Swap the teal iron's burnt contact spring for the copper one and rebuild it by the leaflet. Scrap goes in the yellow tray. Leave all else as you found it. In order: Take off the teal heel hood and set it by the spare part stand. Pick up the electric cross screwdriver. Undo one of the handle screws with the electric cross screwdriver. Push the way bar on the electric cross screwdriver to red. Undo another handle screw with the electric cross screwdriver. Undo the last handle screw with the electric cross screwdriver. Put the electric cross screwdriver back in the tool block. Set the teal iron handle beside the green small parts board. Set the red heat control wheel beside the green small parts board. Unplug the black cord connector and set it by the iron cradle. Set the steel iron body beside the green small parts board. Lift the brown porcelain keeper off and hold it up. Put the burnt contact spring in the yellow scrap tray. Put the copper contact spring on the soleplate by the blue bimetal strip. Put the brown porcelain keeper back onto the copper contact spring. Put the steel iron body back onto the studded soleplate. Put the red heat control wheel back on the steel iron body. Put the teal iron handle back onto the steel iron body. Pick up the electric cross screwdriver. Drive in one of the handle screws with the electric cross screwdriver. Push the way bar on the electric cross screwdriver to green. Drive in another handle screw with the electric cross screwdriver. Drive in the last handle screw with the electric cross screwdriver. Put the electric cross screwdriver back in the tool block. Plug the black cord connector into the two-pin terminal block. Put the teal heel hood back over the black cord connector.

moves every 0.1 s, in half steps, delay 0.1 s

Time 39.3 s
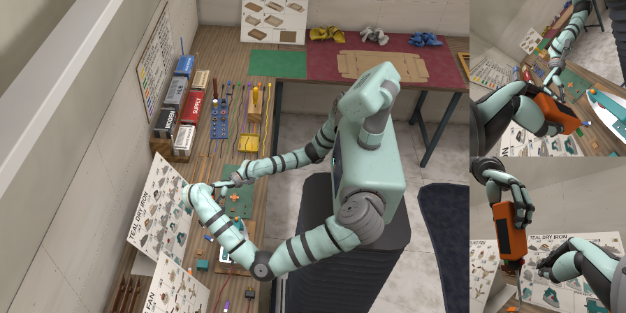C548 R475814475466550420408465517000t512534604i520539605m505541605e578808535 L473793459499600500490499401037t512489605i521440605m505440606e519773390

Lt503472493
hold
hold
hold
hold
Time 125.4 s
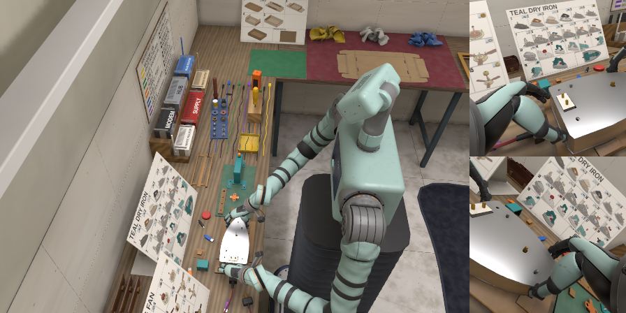C548 R497857478499599487400500510063t511501605i519579606m505573605e570805538 L493859433501582557600500497064t510499604i518422605m506423605e573803366

R503488496 L502488508t504499500i503500500
R503486496t504520500 L504488507t505499500
R503486496 L504486507t506499500
R503484496 L504484507i504501500
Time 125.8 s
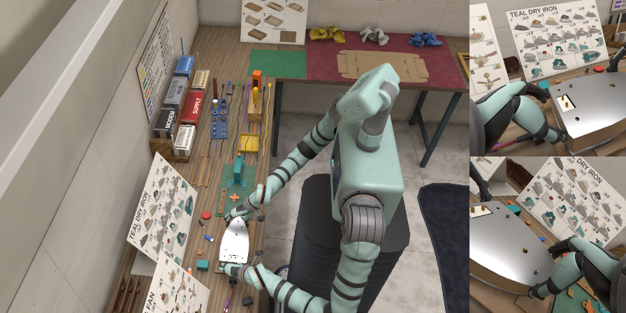C548 R497855478499599487400500510063t511501605i519579606m504573605e570805538 L493857434501582557600500498064t510499604i519422605m506423605e574803366

R502480495 L504482507t507500500
R502478495 L504480507
R502478495 L504478507t507500501
R502474495 L504474507i503502501
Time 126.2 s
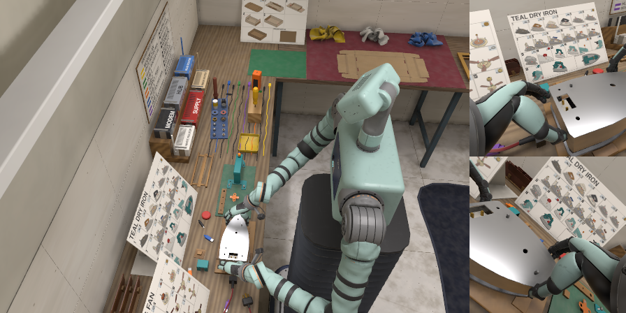C548 R497852478499599487400500510063t511501605i519579606m504573605e570806538 L493853434501582557600500498065t511499604i520422605m506423605e574803365

R502466495 L504466507t507499501e497492490
R503454494 L504454507
R507448501t506520500 L506450512t507499500i503502500
R511450512e501498515 L513452525
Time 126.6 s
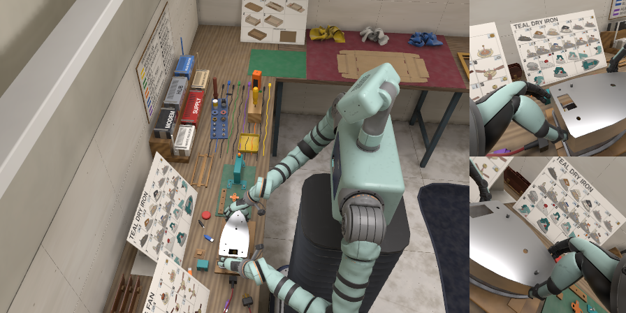C548 R498843478499599487400500510063t511501605i519579606m504573605e571805538 L493845434501583556600500498064t512499605i520422606m506423605e574801363

R518464531498498501500 L521464545503500501500t507499500
R527482551 L531482565501498502500
R531492565499498503500 L538492577501498502500
R535496567499496503500 L540496581502500504500t508499500
